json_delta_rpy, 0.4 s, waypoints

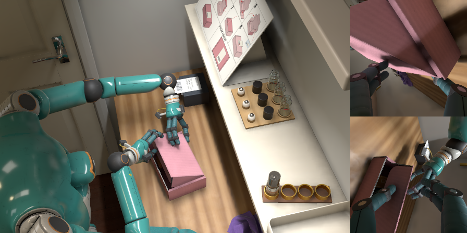R 432 127 146, 69 48 -55, 44 32 84, 52, tips 0 -36 146, 12 34 147, -12 33 147. L 535 140 91, -11 -82 -57, 60 40 -69, 85, tips 0 52 145, 12 -50 147, -12 -50 147. Base. Camera 218 -876 1595, 18 59 -79, 93 -36 -6

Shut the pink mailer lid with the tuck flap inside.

{"right": {"position": {"x": -1.4, "y": -5.1, "z": -16.3}, "rotation": {"roll": -0.1, "pitch": -0.3, "yaw": -0.1}, "grip": 0.40, "thumb": {"thumb_x": 0.0, "thumb_y": 0.8, "thumb_z": 0.0}, "index": {"index_x": 0.0, "index_y": -0.3, "index_z": 0.0}, "middle": {"middle_x": 0.0, "middle_y": 0.3, "middle_z": -0.1}}, "left": {"position": {"x": -4.9, "y": -2.5, "z": -6.2}, "rotation": {"roll": 4.7, "pitch": -6.4, "yaw": -1.2}, "grip": 0.65, "thumb": {"thumb_x": 0.0, "thumb_y": -3.3, "thumb_z": 1.0}, "index": {"index_x": 0.0, "index_y": -0.1, "index_z": 0.0}, "middle": {"middle_x": 0.0, "middle_y": -0.7, "middle_z": -0.8}}}
